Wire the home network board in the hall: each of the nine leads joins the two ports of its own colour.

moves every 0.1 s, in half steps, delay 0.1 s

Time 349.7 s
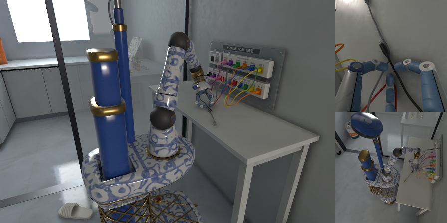C523 R557609525528579446465561571018t500485633i514508632m482507633e513520493

R500504498t500504500i496498500
Rt500504500i496498500m501503501
Rt500504500i496498500
Rt500504500i496497500
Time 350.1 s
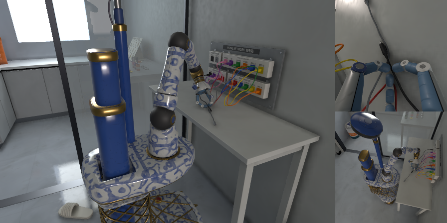C523 R557609525529579446465561571012t500490633i509506632m481507632e513520493

Rt500505500i496497500
Rt500506499i496496499
Rt500504499i495496499
Rt500503497i496496496m503502499
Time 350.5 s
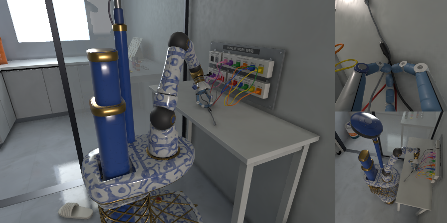C523 R557609525529579446465561571009t500492634i507506634m481507632e513520493

Rt500507495i492494493m508499497
Rt500510492i488492489m512497494
Rt500511492i487491488m513497494
hold
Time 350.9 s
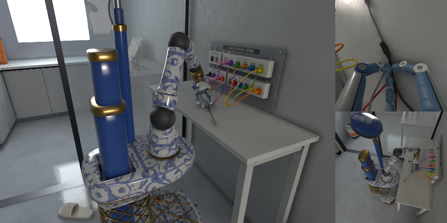C523 R557609525529579446465561571006t500493634i506506634m483505630e513520493

Rm508500497
R497504497
Rt500510492m507501498
hold
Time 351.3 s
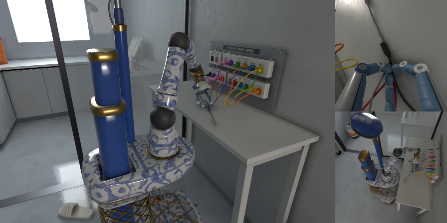C523 R558609525528579446465561571003t500494634i506506634m487502628e513520493

hold
Ri487490489
hold
hold
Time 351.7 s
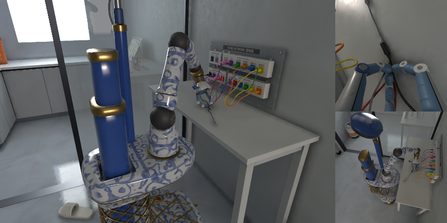C523 R558609525528579446465561571003t500494634i506506634m487502628e513520493

R495496497
R492490500
R481482505498494500500t500510492
R470476512498486500500
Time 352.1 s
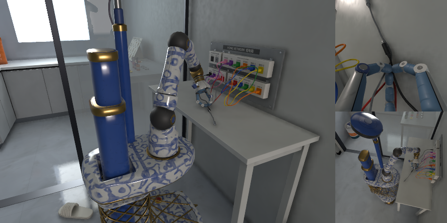C523 R557608526529579446465561570002t500494634i506506634m488502628e513520492

R459482517499482502500t500511492m506501498
R452492520499480502500i486489488
R448500521500480500500
R448506521500480500500
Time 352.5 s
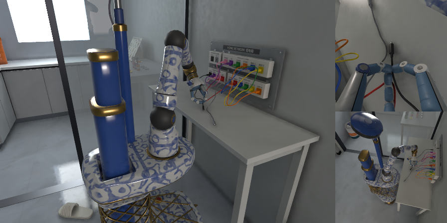C523 R549604530535579450456561565003t500495634i506507635m486499629e509518490

R455514518498482500500m508503498
R468518514499486502500
R482518509499492502500
R491514504500496502500t500511492
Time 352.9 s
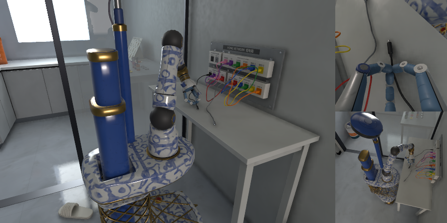C523 R541607533541579453448562559001t500495634i506507635m490502628e506518491

R499508502
Ri485488488
Rt500511491m506500497
R500500500
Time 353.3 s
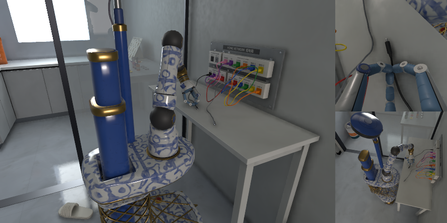C523 R540609534541579454447561559000t500495635i506507635m490503629e506518492

hold
hold
Rt500509492i487489489m505500498
Rt500498496i498495494m499504501
Rt500486497i510502497m492507503
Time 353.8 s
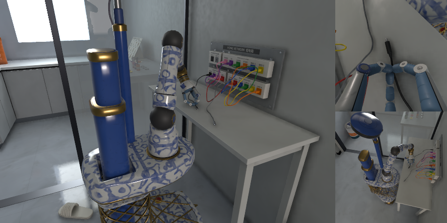C523 R540609534541579454447561559000t500495635i506507635m490503629e506518492

Rt500482499i514505498m490509504
Rt500484501i514506500m490508504
Rt500492500i508504500m495504501
Rt500498499i503501500m498501500
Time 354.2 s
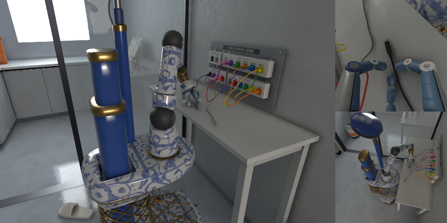C523 R540609534541579454447561559026t500479633i517510632m482510632e506518492

hold
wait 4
R498496500
R497490503
R492482508
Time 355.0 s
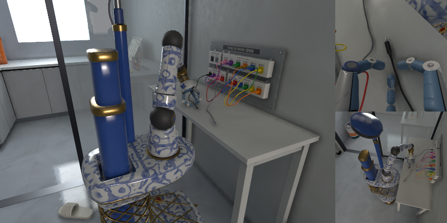C523 R540609534541579454447561559030t500477632i520511632m480511632e506518492

R489470513
R485464516500500498500
R487466514
R490474511
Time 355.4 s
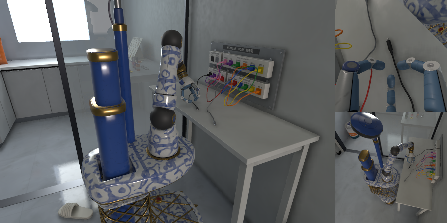C523 R538603536541579454447561559030t500477632i520511632m480511632e505518491

R494482508
R495488505
hold
R500498500
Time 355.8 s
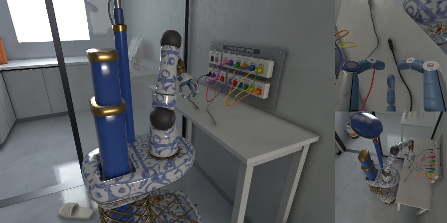C523 R536599538541579454448562559030t500477632i520511632m480511632e504518491

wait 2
R500494500
R500482500e498482500
R500466500e498464500
R500460500e500456502
